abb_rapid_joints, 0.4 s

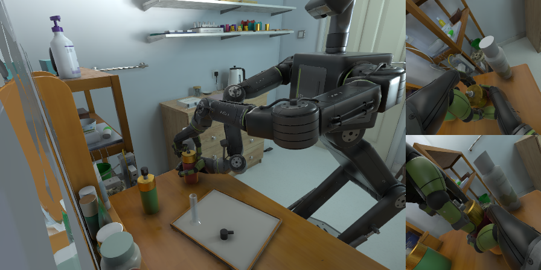R joints 76 -9 -135 70 -163 94 39, 597 13 59, 93 31 -20, 31 -95 0, 10, tips 15 32 122, 21 63 124, 5 50 123, -12 56 120, -28 72 109. L joints 83 24 -91 88 63 -54 36, 558 2 119, 0 1 -100, -81 58 0, 62, tips 15 -8 124, 24 -86 126, 6 -85 126, -10 -41 65, -22 -39 59. Torso joints 370. Base. Camera 583 734 510, -10 -91 -39, -99 13 -5
T_ROB_R: MoveAbsJ [76.2,-9.0,-134.8,70.2,-163.4,93.5,38.8], vmax, fine, tool0;
T_ROB_R: g_MoveTo 9.8;
T_ROB_R: Set_thumb [15.1,31.6,122.1];
T_ROB_R: Set_index [20.7,62.8,123.7];
T_ROB_R: Set_middle [4.7,50.1,123.3];
T_ROB_R: Set_ring [-12.1,56.1,120.2];
T_ROB_R: Set_little [-27.8,72.3,108.9];
T_ROB_L: MoveAbsJ [82.9,23.7,-91.4,87.9,62.5,-54.4,36.4], vmax, fine, tool0;
T_ROB_L: g_MoveTo 62.3;
T_ROB_L: Set_thumb [14.9,-8.2,124.3];
T_ROB_L: Set_index [23.8,-85.6,125.6];
T_ROB_L: Set_middle [5.8,-85.4,125.7];
T_ROB_L: Set_ring [-9.7,-40.8,65.1];
T_ROB_L: Set_little [-21.6,-39.4,59.1];
Set_torso [370.3];
Set_base [0.0,0.0,0.0];

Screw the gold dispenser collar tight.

T_ROB_R: MoveAbsJ [76.2,-9.0,-134.7,70.2,-163.4,93.4,38.8], vmax, fine, tool0;
T_ROB_R: g_MoveTo 0.0;
T_ROB_R: Set_thumb [15.8,53.5,115.2];
T_ROB_R: Set_index [20.4,55.1,121.8];
T_ROB_R: Set_middle [3.9,48.9,123.0];
T_ROB_R: Set_ring [-12.2,51.6,118.4];
T_ROB_R: Set_little [-28.0,69.5,108.9];
T_ROB_L: MoveAbsJ [82.2,13.5,-91.1,86.8,45.7,-82.9,86.2], vmax, fine, tool0;
T_ROB_L: g_MoveTo 62.7;
T_ROB_L: Set_thumb [14.8,-8.2,124.2];
T_ROB_L: Set_index [23.8,-85.5,125.6];
T_ROB_L: Set_middle [5.8,-85.3,125.7];
T_ROB_L: Set_ring [-9.8,-40.8,65.2];
T_ROB_L: Set_little [-21.4,-39.2,59.3];
